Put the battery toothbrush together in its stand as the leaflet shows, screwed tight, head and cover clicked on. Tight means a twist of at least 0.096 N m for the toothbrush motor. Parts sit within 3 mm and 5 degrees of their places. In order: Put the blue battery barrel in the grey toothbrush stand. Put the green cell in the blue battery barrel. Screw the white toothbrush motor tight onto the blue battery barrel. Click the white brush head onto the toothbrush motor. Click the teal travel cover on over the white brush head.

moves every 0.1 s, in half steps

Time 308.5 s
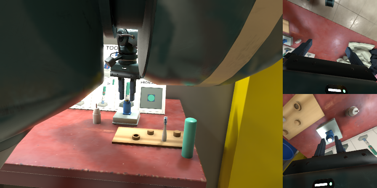C516 R490553418500600500407500537029e538498361 L402504367500600500400500494110e344482333

R496466500500506500528
R471460493500514500500
R441464486500522500500
R421482483500526500500
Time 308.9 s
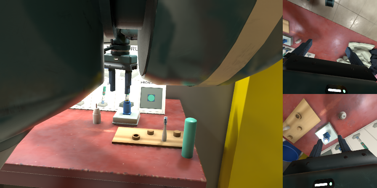C516 R481546416500600500412500548055e535495362 L402504366500600500400500494110e344482333

R417504482500526500500
R422520481500526500500
R431526485500524500500
R453528489500520500500
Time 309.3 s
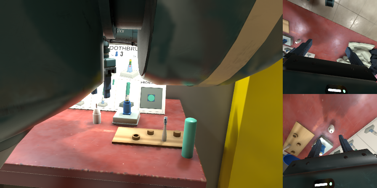C516 R465550413500600500423500563057e524497364 L402504366500600500400500494110e344482333

R474526495500512500500
R492516499500506500500
hold
hold
hold
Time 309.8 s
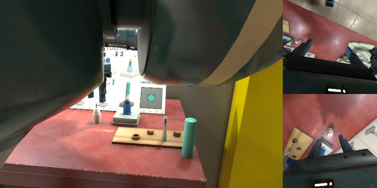C516 R463553412500600500426500567057e521498364 L402504366500600500400500494110e344482333

R501512498
R501528498
R501548498
R500558500500500500486
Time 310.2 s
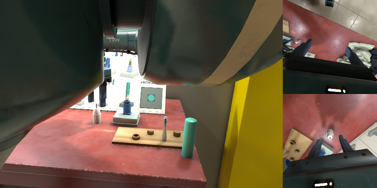C516 R464558412500600500425500567057e521501364 L402504366500600500400500494110e344482333

R500564500
R500558500
R500544500
R500528500502500501460
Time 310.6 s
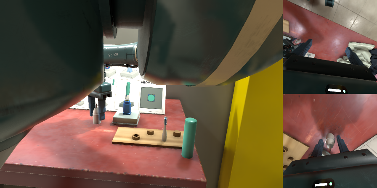C516 R464570412500600500425500567043e519506362 L402504367500600500400500494110e344482333

R501514498500500500460
R500504500500500500465
hold
R500496500
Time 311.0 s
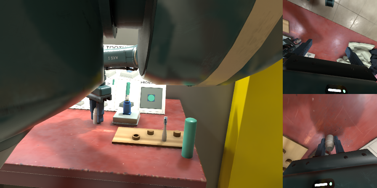C516 R464572412500600500425500567027e519507362 L402504366500600500400500494110e344482333

R500482500
R502462501500496500500
R507438503500474500500
R518422504500450500500
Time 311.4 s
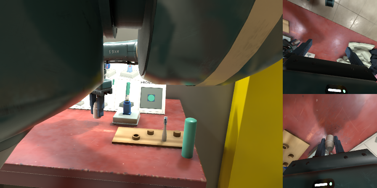C516 R464565412500600500420500560027e521504363 L402504367500600500400500494110e344482333

R535420509499438502500
R551430513499436502500
R565442516500436500500
R573454517500436500500
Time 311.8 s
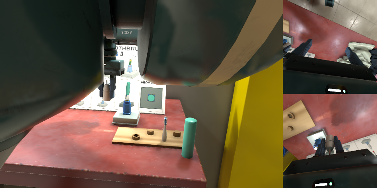C516 R474549414500600501402500518027e530495363 L402504367500600500400500494110e344482333

R575470518498436499500
R570484518500440500500
R551500513500452500500
R529512507500468500500
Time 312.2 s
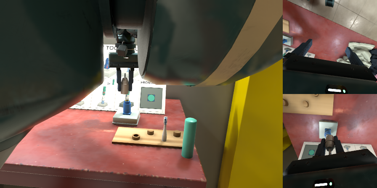C516 R488545417499600500403499476027e538493361 L402504366500600500400500494110e344482333

R514512503501484498500
hold
R500500500
R498500499500500500500
hold
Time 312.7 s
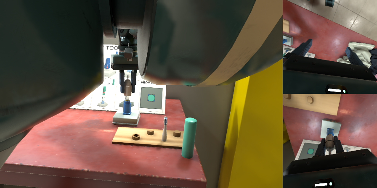C516 R490547418500600500405500469027e539493361 L402504367500600500400500494110e344482333

R500500500
R500502500
R498506499
R496510499
R498512499
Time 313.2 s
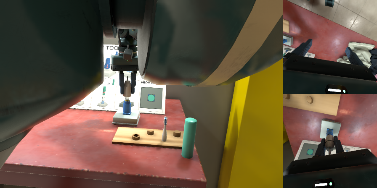C516 R490548418500600500405500469027e539494361 L402504366500600500400500494110e344482333

R500512500
R499512502
R499510502
R500510500
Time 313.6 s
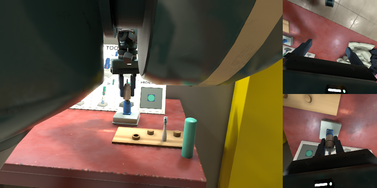C516 R490550418500600500405500469027e538495361 L402504367500600500400500494110e344482333

R501512498
R501512498
R500512500
R500512500
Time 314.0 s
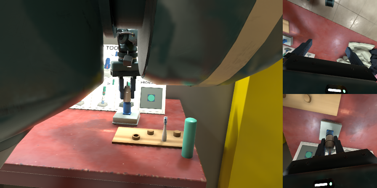C516 R490552418500600500405500469027e539496361 L402504366500600500400500494110e344482333

hold
R500514500
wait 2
R500512500
R500506500
R500502500
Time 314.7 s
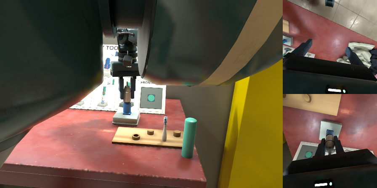C516 R490552418500600501405501469027e538496361 L402504366500600500400500494110e344482333

R500498500
R500496500
hold
R502502501
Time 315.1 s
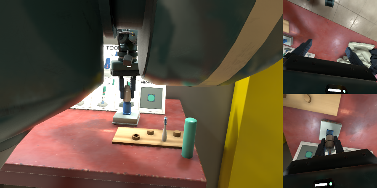C516 R490552418500600500405500469027e539496361 L402504366500600500400500494110e344482333

R502508501
R500512500
R500510500
hold
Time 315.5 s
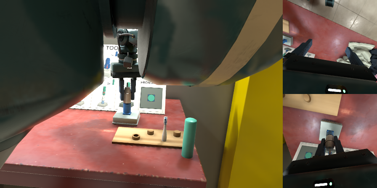C516 R490553418500600500405500469027e539496361 L402504366500600500400500494110e344482333

hold
hold
R500504500500520500500
R500506500500558500500
R498506499500586500500
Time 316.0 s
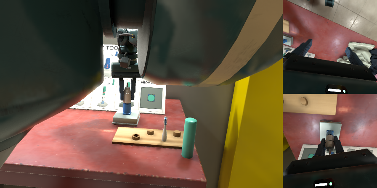C516 R490553418500600500401500487027e538497361 L402504366500600500400500494110e344482333

R498508499500596500500
R498508499500598500500
R498508499500598500500
R498508499500598500500
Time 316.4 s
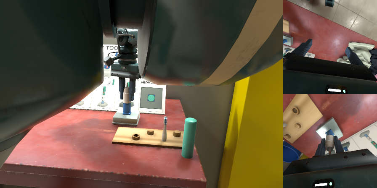C516 R490553418500600500416500555027e538497361 L402504366500600500400500494110e344482333

R497508501500598500500
R497508501500598500500
R497510501500598500500
R497510501500598500500
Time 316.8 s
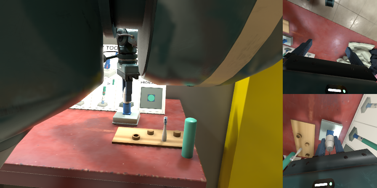C516 R490554418501600500473500596027e538498361 L402504366500600500400500494110e344482333

R499510502500598500500
R499510502500598500500
R499508502500598500500
R499510502500598500500
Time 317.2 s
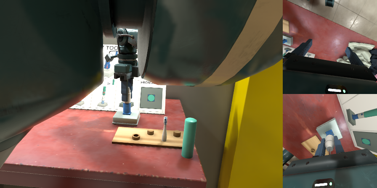C516 R490554418500600500543500591027e537499361 L402504366500600500400500494110e344482333

R499510502500598500500
R500510500500598500500
R500510500500598500500
R499510502500596500500
